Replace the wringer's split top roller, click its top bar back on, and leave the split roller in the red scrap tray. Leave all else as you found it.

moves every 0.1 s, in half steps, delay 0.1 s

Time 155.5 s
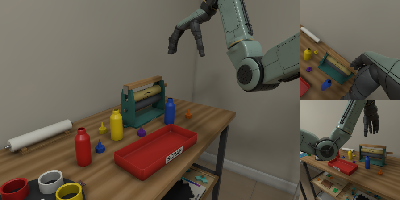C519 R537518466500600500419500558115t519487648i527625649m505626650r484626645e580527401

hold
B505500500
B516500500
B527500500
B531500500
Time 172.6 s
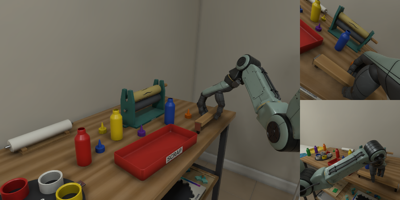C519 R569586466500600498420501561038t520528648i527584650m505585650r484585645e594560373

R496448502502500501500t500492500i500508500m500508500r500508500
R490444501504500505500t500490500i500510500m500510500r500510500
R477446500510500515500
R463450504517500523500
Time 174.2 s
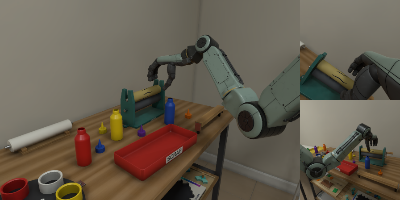C519 R508553479468592523427461556060t520517648i527595650m505596650r483597645e576554381

R448536518504500505500t500504500m501499500
R468546516t500509500i500496500m500498500r500496500
R480546514t500502500m500497500
R487540511t500504500i500496500
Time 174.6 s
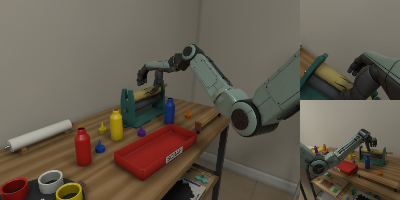C519 R497561483466591525428458555052t520522648i527592650m505594650r484593646e571553382

R488534509502500501500t500498500i500499500m500498500
R492530507
R495516504i500501500
hold
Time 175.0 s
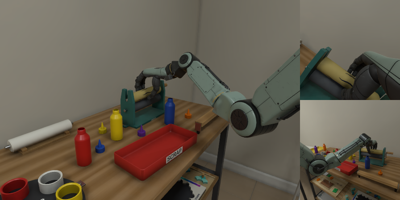C519 R495568485466591525428458555051t520521648i527591650m505592650r484592646e570553381

hold
Rt500501500i500498500m500498500r500498500
Rt500505500i500494500m500495500r500495500
Rm500495500r500495500
Ri500494500m500495500r500495500
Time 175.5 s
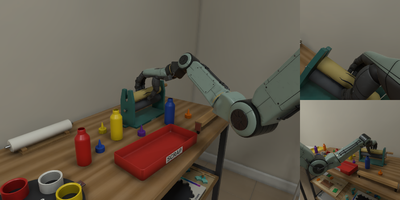C519 R495568485466590526428457555047t520522648i527588650m505589650r484590646e570553381

R500500500t500499500i500494500m500495500r500495500
Ri500499500m500495500r500495500
Rt500504499i500497499m500499499r500494500
Rt501516497i500492498m500498499r500497499
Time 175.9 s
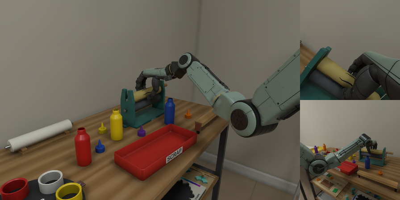C519 R495567485466590526428457555041t520523649i527584650m505583650r484583646e570553381

Rt502526494i500486496m500495498r501496499
Rt502528493i499485496m500493498r501495499
Rt502528493i499484496m500493498r500496499
Rm500493498r500495499
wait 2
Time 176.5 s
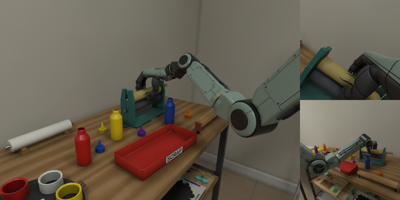C519 R495568485466591526428457554037t520526648i527583650m505583649r483583646e570553381

R500482500
R500462500
R500446500
R501442498
R501438498
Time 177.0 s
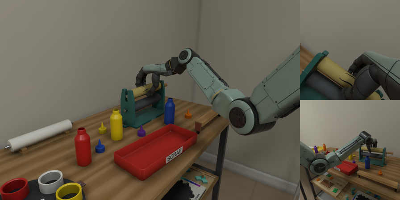C519 R495562485466591526428458555037t520526648i527582650m505583649r484582646e570552383

R501442498
R502450497
R502458489
R504470472498502499500
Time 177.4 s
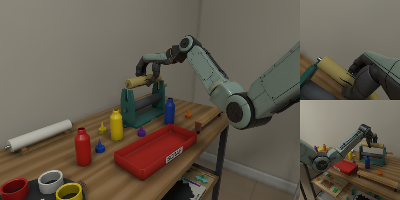C519 R495550485466591526428458555037t521526648i527582650m505583649r484582645e568549386

R508482454499502497500
R512492431499502497500
R514498411498500496500
R516508401498500496500
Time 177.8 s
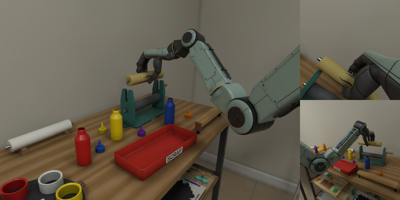C519 R497546475468591526428459556037t521526648i527582650m505583649r484582645e569553381

R516514396499502497500
R519520395
R517524394497502498500t500528492
R518528397496502495500
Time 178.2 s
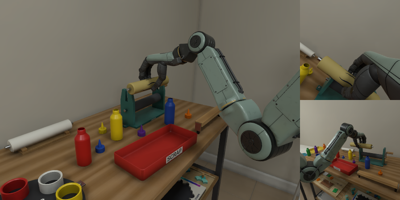C519 R500549453469592526428460557037t521526649i527582650m505583649r484582645e573562365

R518534397496500495500
R516538401494500494500
R515542402493502492500
R514550407492502491500
